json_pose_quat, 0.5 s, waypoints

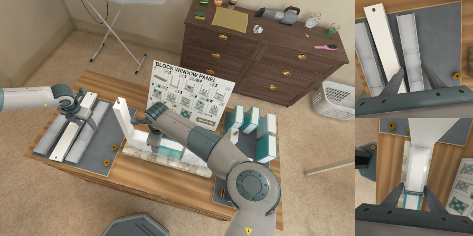R 558 202 129, 0 0 -100, 94 34 0, 69. L 443 564 56, 0 0 -100, 34 -94 0, 69. Base. Camera 339 33 878, 45 20 -87, 56 -82 10
{"right": {"position": [0.558, 0.202, 0.129], "rotation": [0.000, -0.573, -0.820, 0.002], "gripper": 0.069}, "left": {"position": [0.443, 0.564, 0.056], "rotation": [0.002, 0.985, 0.171, 0.001], "gripper": 0.069}, "base": [0.000, 0.000, 0.000]}

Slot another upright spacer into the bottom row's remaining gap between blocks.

{"right": {"position": [0.541, 0.185, 0.196], "rotation": [0.000, -0.576, -0.817, -0.001]}, "base": [0.000, 0.001, 0.000]}
